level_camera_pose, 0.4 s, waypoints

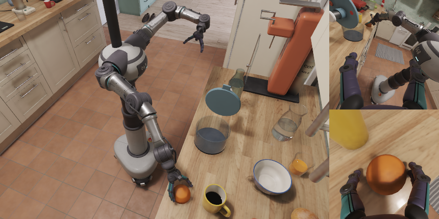R 61 816 324, 40 73 -55, -81 0 -59, 80, tips 0 -46 96, 8 45 97, -8 45 97. L 146 584 989, -39 35 -85, -91 -28 31, 83, tips 0 50 96, 8 -49 97, -8 -49 97. Camera 838, 0 73 68, 100 1 0
R515704331540573445419500441080t500500500i500500500m500500500 L536646497461535415409472531083t500500500i500500500m500500500

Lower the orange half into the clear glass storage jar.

R516705331540573445419500441082t500499500i500501500m500501500
